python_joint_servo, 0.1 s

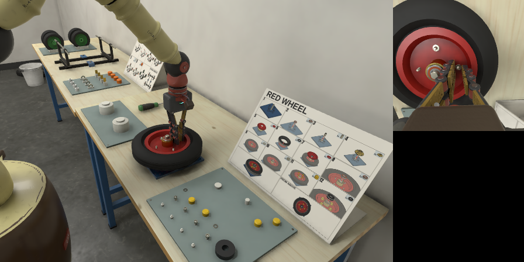R joints -27 33 7 98 0 41 -86, 572 278 66, 0 0 -100, 92 39 0, 15. Torso joints 231. Base. Camera 461 -579 612, 18 84 -52, 98 -19 3
arm.servo_j([-0.475, 0.570, 0.127, 1.716, -0.004, 0.721, -1.493])
arm.gripper.move(0.015)
torso.move(0.231)
base.move(0.000, 0.000, 0.000)

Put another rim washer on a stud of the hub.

arm.gripper.move(0.016)
